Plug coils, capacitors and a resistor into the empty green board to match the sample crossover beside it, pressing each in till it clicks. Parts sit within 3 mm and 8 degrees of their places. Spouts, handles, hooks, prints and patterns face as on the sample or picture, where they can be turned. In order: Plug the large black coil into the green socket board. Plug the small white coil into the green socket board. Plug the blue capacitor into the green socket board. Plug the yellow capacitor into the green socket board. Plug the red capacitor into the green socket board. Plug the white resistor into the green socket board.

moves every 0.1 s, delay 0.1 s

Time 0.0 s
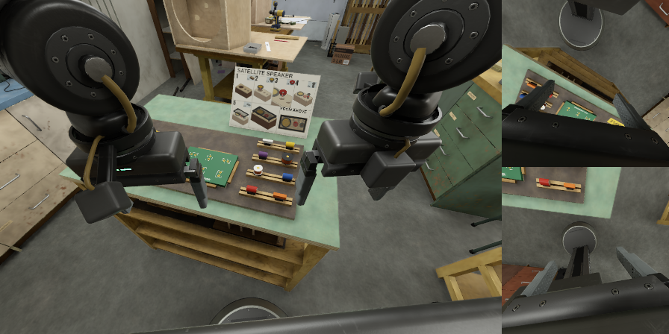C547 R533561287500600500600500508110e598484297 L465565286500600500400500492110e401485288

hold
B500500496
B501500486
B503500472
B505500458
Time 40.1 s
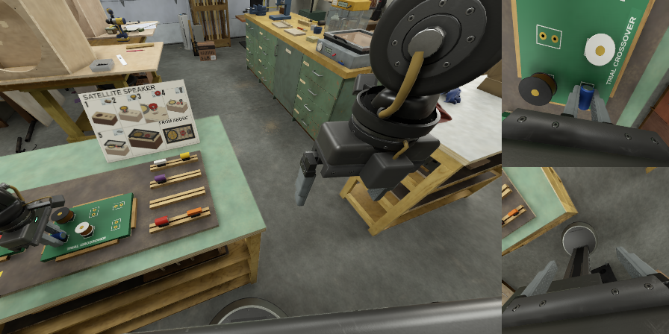C547 R533561288499600500600501508110e597484298 L359635298499600501534502406020e340546245

L500501500
L501499500
L500499499
R500500500
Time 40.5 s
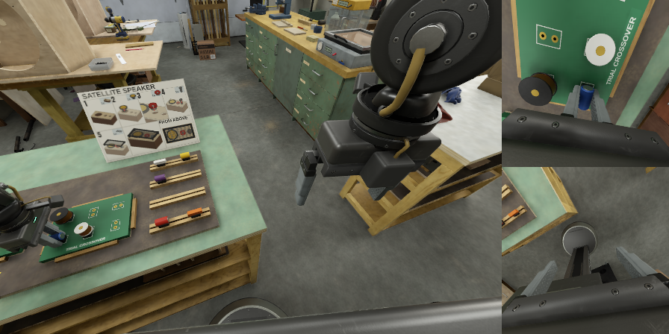C547 R533561288500600500600500508110e598484297 L360635297499600501534501406020e341546244

hold
hold
L501499499499500500518
hold
L500500500
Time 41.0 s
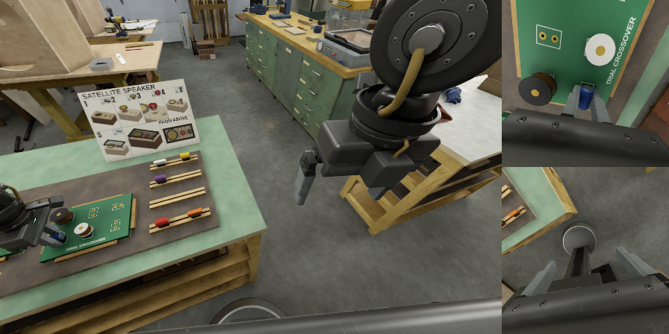C547 R533561288500600500600500508110e598484297 L360635297499600500534501406022e341546244

hold
L501501501
hold
hold
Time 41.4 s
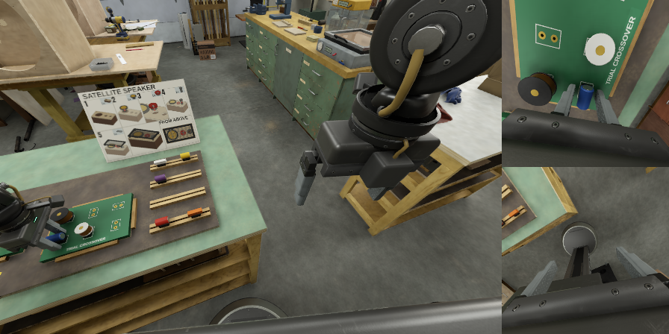C547 R533561288500600500600500508110e597484297 L360635297499600500534500406038e341546244

hold
L500498500501500500504
L500496500
L500490500
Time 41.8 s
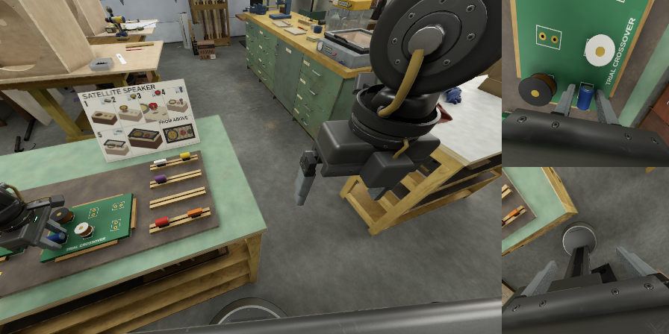C547 R533561288500600500600500508110e597484297 L360635297500600501534501406040e341546244

L502485502
L506480506
L510479511
R501500500 L516479519
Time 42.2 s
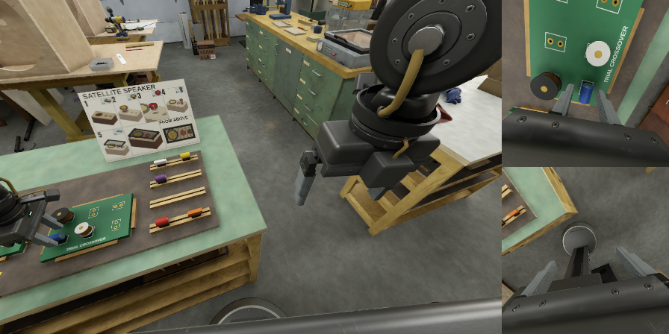C547 R533561288500600500600500508110e598484297 L361628299500600501534501406042e341544244

L521483525499500500500
L528488533
L532494538e518483547
L536498541e521486549
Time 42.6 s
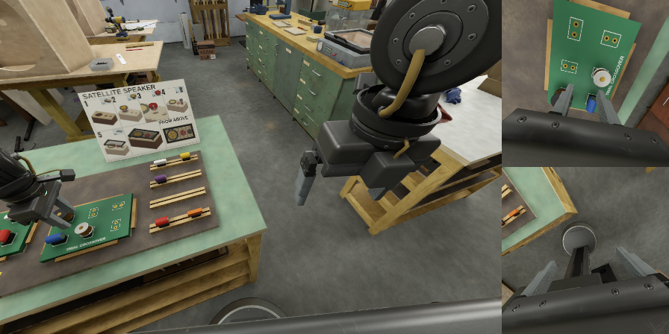C547 R533561288500600500600500508110e598484297 L371622310500600500534500406042e344539256

L536500541e524489548
L536500541e527492547
L536499542e530493546
L536500542
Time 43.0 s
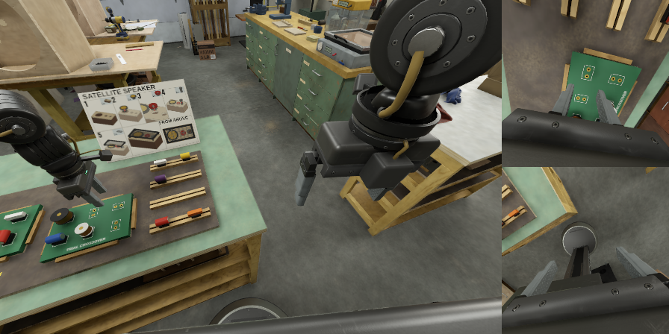C547 R533561288500600500600500508110e598484297 L385622327499600500534500406042e354534276

L536500541
L536500542
L536500542
L536500542
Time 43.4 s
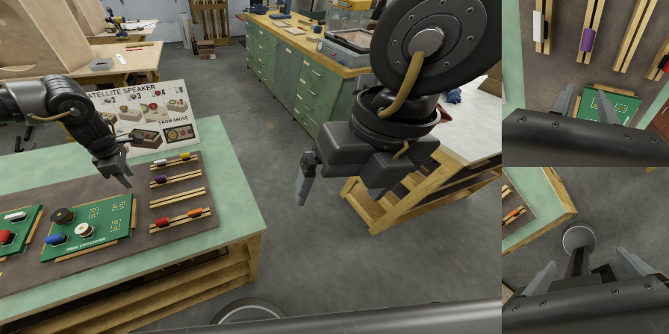C547 R533561288500600500600500508110e597484297 L400622345500600500534500406042e368533294

L536500542
L536500541
L535500541
L534500540
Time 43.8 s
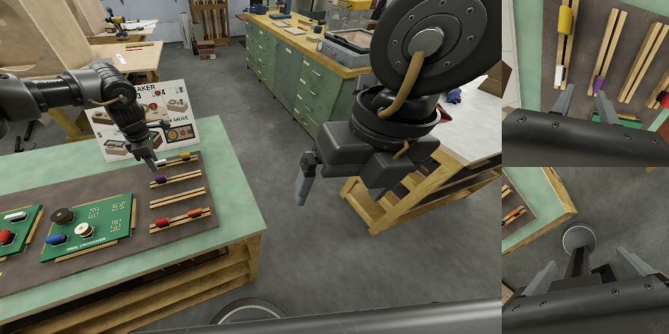C547 R533561288500600500600500508110e597484297 L415622362500600500534500406042e387534308

L533501539
L530501534
L525502529
L517502521
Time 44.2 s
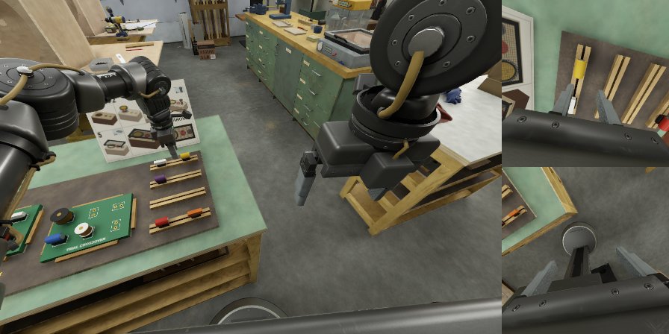C547 R533561288500600500600500508110e597484297 L427623377500600499534500406042e410537318

L511502515
L505502508
L502501504
hold
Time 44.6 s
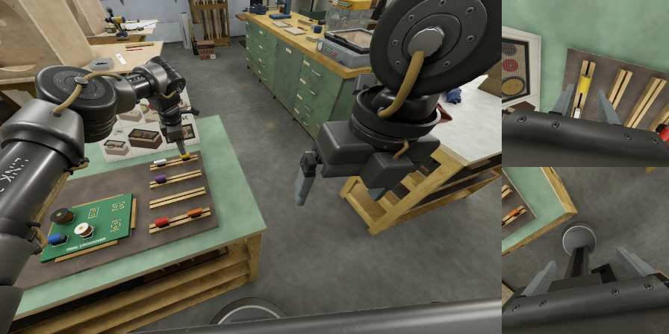C547 R533561288500600500600500508110e597484297 L432624382500600500534500406042e424541322

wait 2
L500500500
hold
L500502500500500499500
L499505500
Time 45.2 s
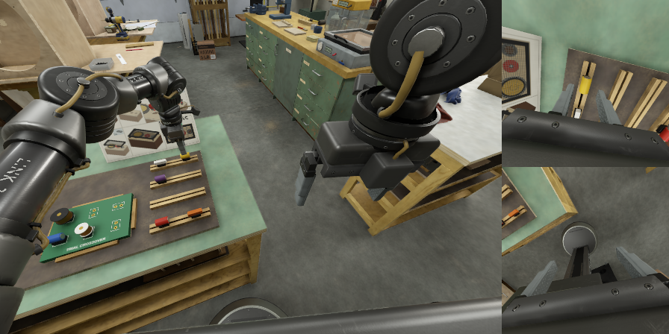C547 R533561288500600500600500508110e597484297 L432624382500600500534500406042e425542322

L499514499
L499522499500501500500
L499526500
L500524501
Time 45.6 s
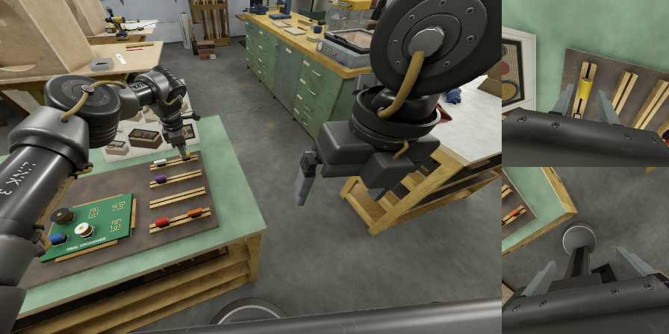C547 R533561288500600500600500508110e598484297 L432630382500600500534500406042e424545322

L501516500
L500508499
hold
hold
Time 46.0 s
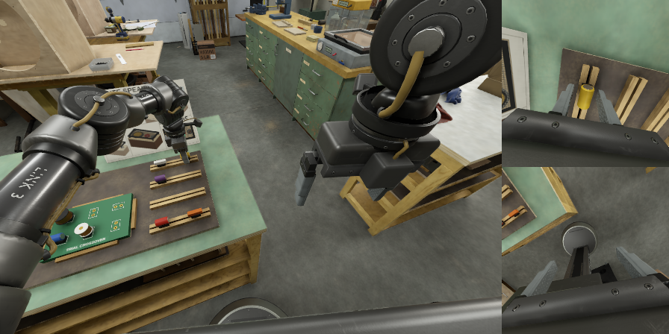C547 R533561288500600500600500508110e597484297 L432636382500600500534500406042e425550322

hold
hold
L500500500500500500460
L500500500500500500460
L500500500500500500460
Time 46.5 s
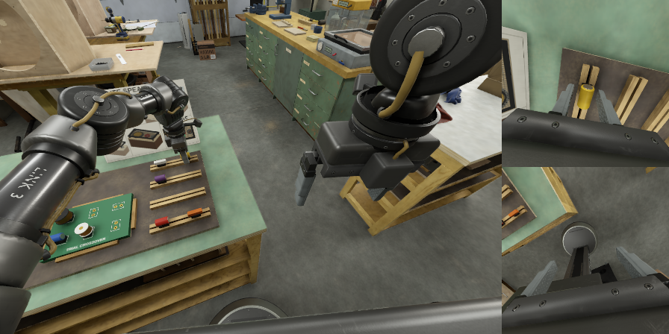C547 R533561288500600500600500508110e597484297 L432636382500600500534500406035e425550322

L500500500500500500472
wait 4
L500499500
L500497500
L500491500500499500500
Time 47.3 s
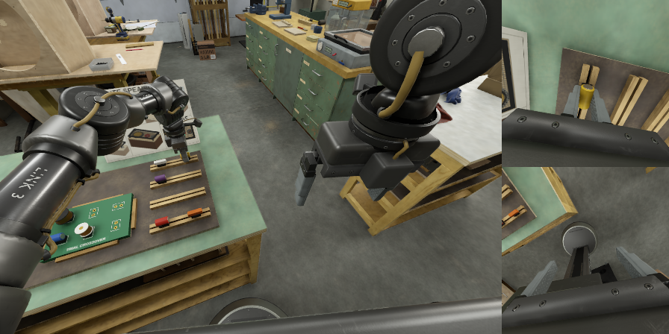C547 R533561288500600500600500508110e597484297 L432636382500600500534500406020e425550322

L500485500
L499479499500497500500
L497476496500495500500
L493474492500491500500
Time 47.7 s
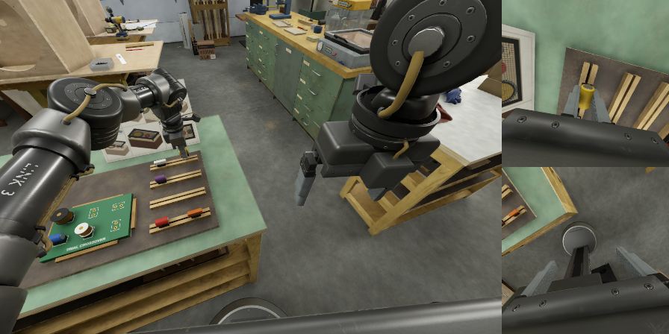C547 R533561288500600500600500508110e597484297 L431630382500600500536500407020e424546322

L488476487499488500500
L482481483500485500500e463479490
L477487478500482500500e457480487
L474493473500480500500e453482483
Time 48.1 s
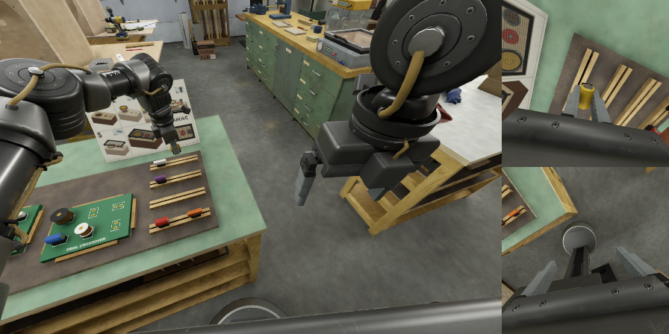C547 R533561288500600500600500508110e597484297 L426621377500600500553500415020e413538319

L472497470499480500500e454489481
L469499468499480500500e453495479
L469500468500479500500e455495477
L469500469500479500500e460492476
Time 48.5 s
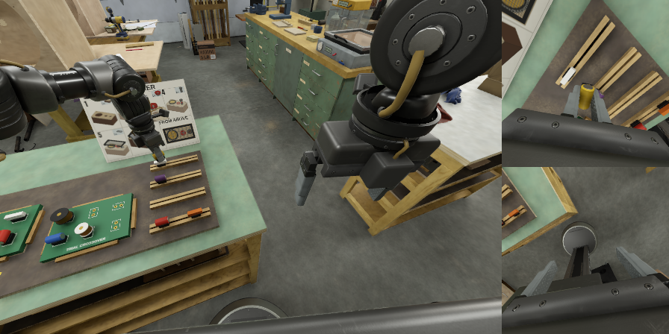C547 R533561288500600500600500508110e598484297 L414620364500600500575500433020e394533312

L469500468499480500500e463494475
L469500468499480499500
L469500468500479500500
L469500469500479500500
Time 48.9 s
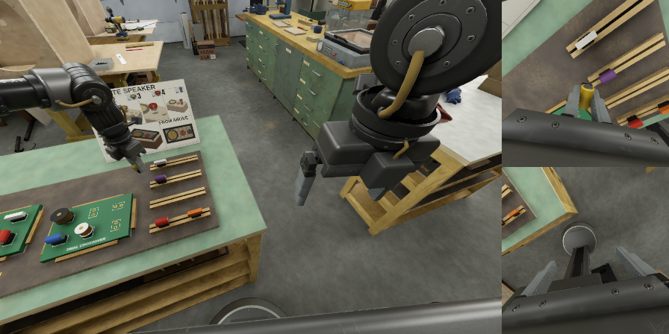C547 R533561288500600500600500508110e597484297 L401620352500600500591500458020e377531301

L469500469500480500500
L469499469499480500500e472495469
L470499469499480500500e475493469
L471500469500480500500e475499468
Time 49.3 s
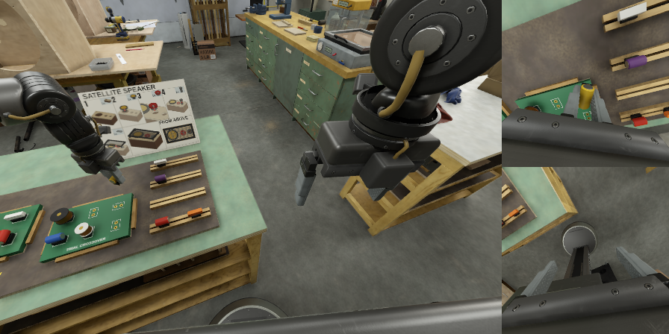C547 R533561288500600500600500508110e598484297 L389620339500600500599500486020e364531289

L470501469500479500500e475505467
L471503471500480500500e478508469
L474506474499481500500e482508473
L479509479499483500500
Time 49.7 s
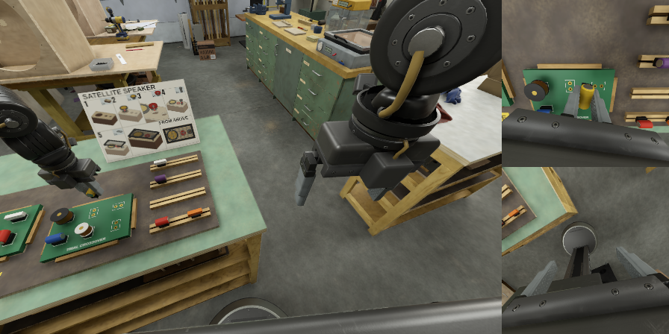C547 R533561288500600500600500508110e598484297 L377621327500600501599500515020e354532275

L485510484500486500500
L491511490500490501500
L495510494500494501500
L497507498500497500500
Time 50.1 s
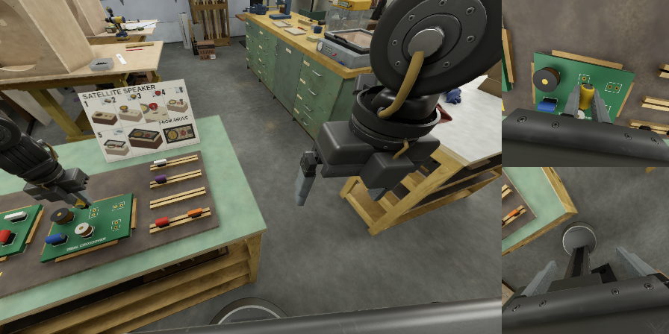C547 R533561288500600500600500508110e598484297 L371625321500600500595500532020e350536268

L499504500500498500500
hold
hold
hold
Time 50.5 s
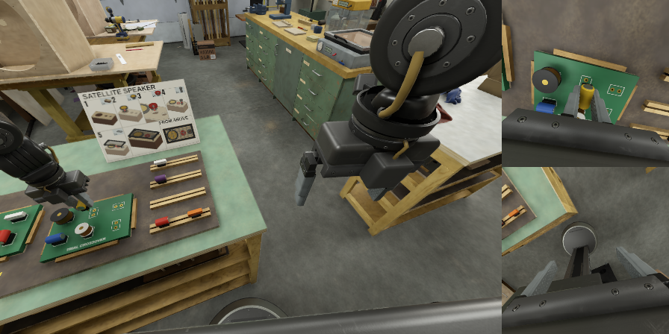C547 R533561288500600500600500508110e598484297 L371626320500600500594500535020e349537268

hold
L500505499
L500510498500501499500
L500512498
L500509500
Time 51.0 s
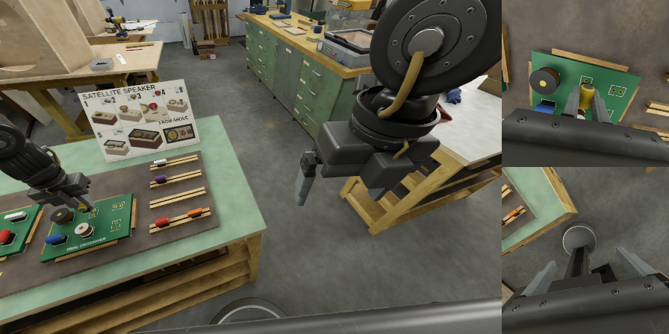C547 R533561288500600500600500508110e597484297 L371629320500600500594500534020e349538268

L501507500
L501507500
L501507500
L500507500
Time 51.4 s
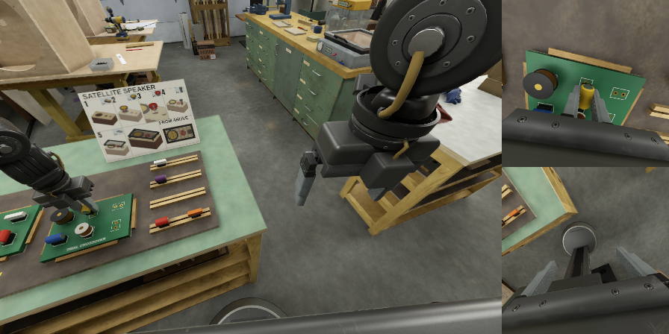C547 R533561288500600500600500508110e597484297 L371632320501600500594499534020e349540268

L500505500
L500503500500500500500
hold
hold
L500507500
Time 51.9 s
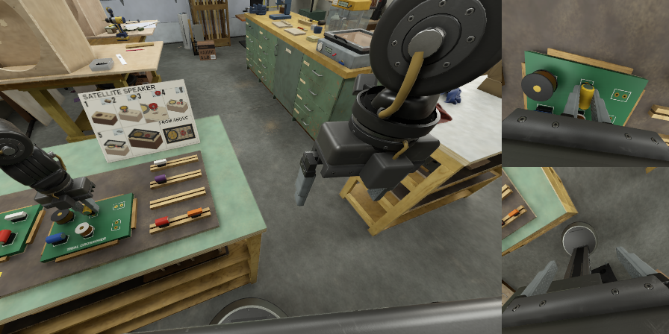C547 R533561288500600500600500508110e597484297 L371633320500600500594500534020e349540269

L500511500
L500515499
L500516500
L500519500
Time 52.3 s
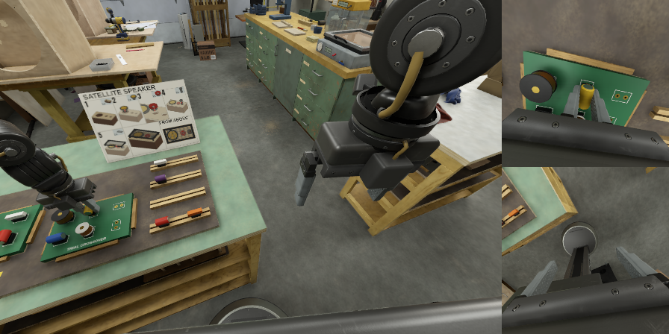C547 R533561288500600500600500508110e597484298 L370634321500600501594500534020e349541270

L500520500
L500516499
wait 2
L500510499
L500504499
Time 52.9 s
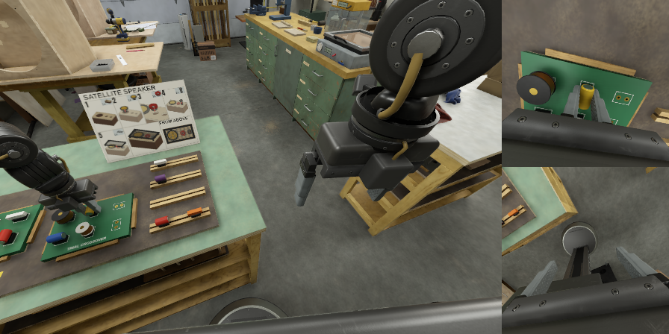C547 R533561288499600500600501508110e597484298 L370636321499600501594500534020e349542270

L500501499
L500500500
L500499500
L500499499
